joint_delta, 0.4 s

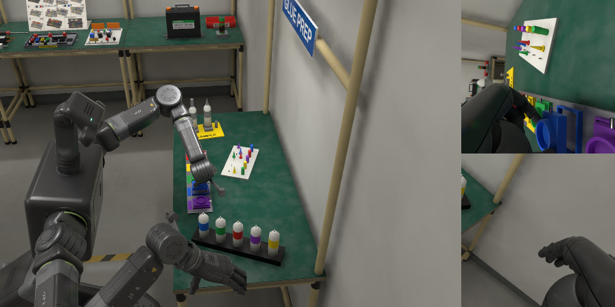R joints 128 81 -88 115 89 -83 29, 450 -369 1022, 0 0 -100, 100 9 0, 96, tips 15 -12 123, 21 106 124, 4 106 125, -13 107 122, -28 104 102. L joints 116 32 -124 109 78 -108 111, 433 280 811, -44 37 -82, -65 -76 0, 22, tips 15 -20 124, 15 -70 125, 6 -45 62, -10 -42 56, -22 -41 51. Torso joints 179. Base. Camera 418 -1005 1898, 8 80 -60, 99 -11 0

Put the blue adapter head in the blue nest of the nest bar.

L477497497485488518491485t501482496i502516496m500500500r500500500l501500501 B500500500
